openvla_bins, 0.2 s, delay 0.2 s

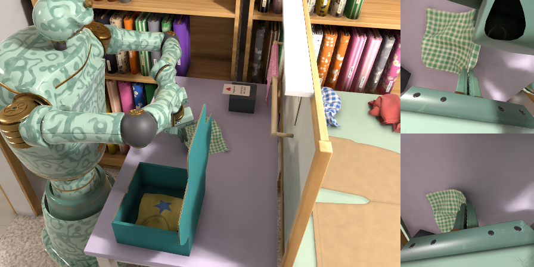R -60 17 1287, 20 66 73, -95 30 -2, 3. L -82 -54 1360, 22 75 63, -95 30 -2, 4. Base. Camera 944, 0 -75 -66

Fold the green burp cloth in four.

119 135 132 127 126 130 13 119 135 132 127 124 133 3 128 128 128
